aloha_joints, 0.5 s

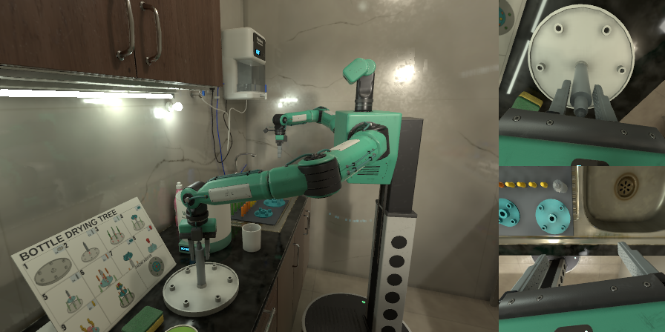R joints 124 77 -121 126 -82 88 -133, 437 -378 291, 0 0 -100, 0 -100 0, 110. L joints 81 60 -94 71 90 -76 -66, 646 529 127, 0 -1 -100, -98 -21 0, 36. Torso joints 759. Base. Camera 356 1268 609, 16 -96 -23, -99 -16 -2
[1.409, 1.043, -1.647, 1.246, 1.572, -1.331, -1.156, 0.32, 2.169, 1.339, -2.107, 2.197, -1.438, 1.533, -2.323, 1.00, 0.759, 0.000, 0.000, 0.000]

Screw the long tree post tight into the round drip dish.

[1.423, 1.042, -1.666, 1.247, 1.576, -1.330, -0.119, 0.32, 2.171, 1.338, -2.106, 2.197, -1.436, 1.535, -2.323, 1.00, 0.758, 0.000, 0.000, 0.000]
